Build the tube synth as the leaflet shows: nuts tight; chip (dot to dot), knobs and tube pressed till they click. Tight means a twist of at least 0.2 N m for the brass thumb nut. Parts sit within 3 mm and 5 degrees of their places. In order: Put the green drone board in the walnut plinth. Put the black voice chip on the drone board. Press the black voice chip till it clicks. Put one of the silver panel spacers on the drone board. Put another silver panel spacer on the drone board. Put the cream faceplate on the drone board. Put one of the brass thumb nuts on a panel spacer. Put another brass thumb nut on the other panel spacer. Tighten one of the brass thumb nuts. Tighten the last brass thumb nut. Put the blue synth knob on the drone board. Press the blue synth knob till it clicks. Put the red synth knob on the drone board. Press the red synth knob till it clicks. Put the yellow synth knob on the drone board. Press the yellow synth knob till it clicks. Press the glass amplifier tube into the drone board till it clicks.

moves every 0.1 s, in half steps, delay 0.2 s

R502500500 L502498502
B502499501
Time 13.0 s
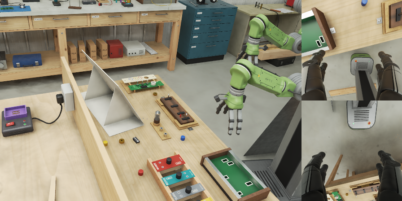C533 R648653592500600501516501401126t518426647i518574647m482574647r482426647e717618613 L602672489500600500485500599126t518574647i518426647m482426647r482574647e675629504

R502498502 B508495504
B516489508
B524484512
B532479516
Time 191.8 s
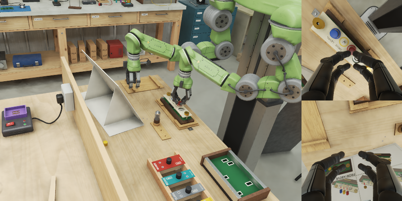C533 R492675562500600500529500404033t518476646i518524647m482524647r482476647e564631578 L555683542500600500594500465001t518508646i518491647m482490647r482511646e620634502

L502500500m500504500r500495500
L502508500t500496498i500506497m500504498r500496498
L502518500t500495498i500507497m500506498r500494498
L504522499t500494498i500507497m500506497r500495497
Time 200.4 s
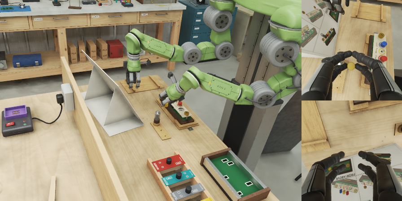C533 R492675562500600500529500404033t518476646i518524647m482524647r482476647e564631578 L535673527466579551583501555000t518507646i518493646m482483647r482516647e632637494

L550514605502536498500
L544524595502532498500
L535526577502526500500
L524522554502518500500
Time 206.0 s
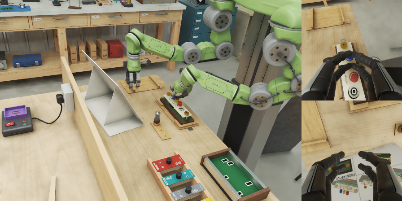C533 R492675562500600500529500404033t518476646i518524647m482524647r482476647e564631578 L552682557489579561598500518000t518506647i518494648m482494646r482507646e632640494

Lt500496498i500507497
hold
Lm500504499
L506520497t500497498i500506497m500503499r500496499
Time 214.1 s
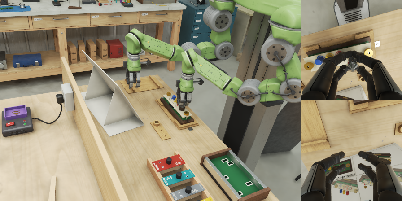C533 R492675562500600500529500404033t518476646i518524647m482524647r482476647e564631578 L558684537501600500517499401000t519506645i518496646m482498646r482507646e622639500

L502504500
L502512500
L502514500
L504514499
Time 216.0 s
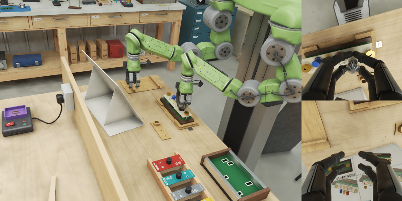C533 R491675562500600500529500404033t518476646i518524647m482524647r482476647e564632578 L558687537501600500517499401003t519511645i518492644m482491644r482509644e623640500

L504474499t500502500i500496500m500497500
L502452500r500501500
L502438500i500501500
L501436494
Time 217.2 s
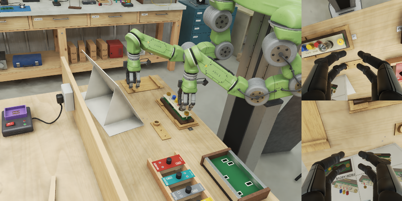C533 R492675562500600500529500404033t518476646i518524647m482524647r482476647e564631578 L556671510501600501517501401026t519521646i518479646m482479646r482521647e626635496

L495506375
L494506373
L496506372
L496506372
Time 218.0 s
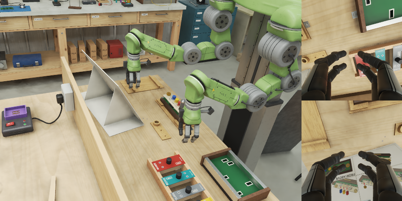C533 R492675562500600500529500404033t518476646i518524647m482524647r482476647e564631578 L553674458501600501517501401026t519521646i518479646m482479646r482521647e619638489

L496502405e470492459
L499502431e480492469
Re498500500 L499500464e491494483
hold
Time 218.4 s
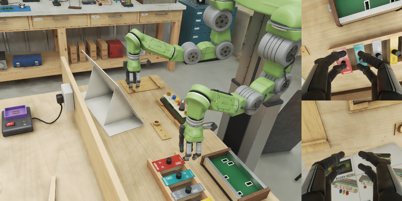C533 R492675562500600500529500404033t518476646i518524647m482524647r482476647e564631578 L552675436501600501517501401026t519521646i518479646m482479646r482521647e612636479

hold
hold
hold
hold
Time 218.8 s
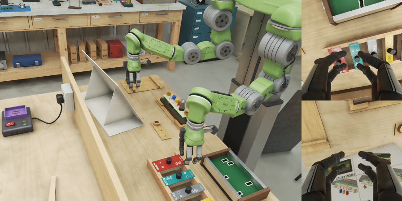C533 R492675562500600500529500404033t518476646i518524647m482524647r482476647e565631578 L552675433501600500517500401026t519521646i518479646m482479646r482521647e610635477

hold
L500500500
hold
hold
hold
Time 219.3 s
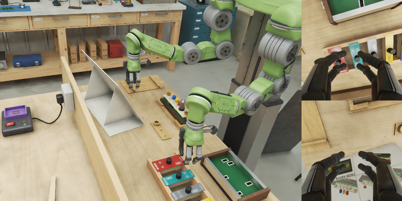C533 R492675562500600500529500404033t518476646i518524647m482524647r482476647e564631578 L552675433501600500517500401026t519521646i518479646m482479646r482521647e610635477

hold
hold
hold
hold
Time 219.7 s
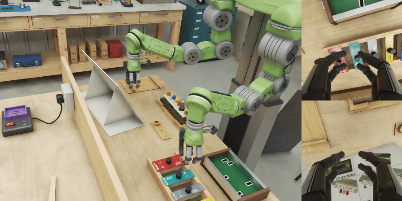C533 R492675562500600500529500404033t518476646i518524647m482524647r482476647e564631578 L552675433501600500517500401026t519521646i518479646m482479646r482521647e610635477

hold
hold
hold
hold
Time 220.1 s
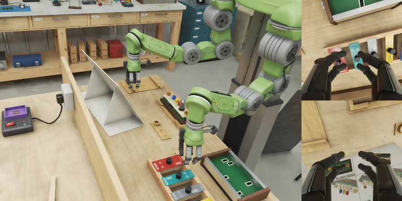C533 R492675562500600500529500404033t518476646i518524647m482524647r482476647e564631578 L552675433501600500517500401026t519521646i518479646m482479646r482521647e610635477

done
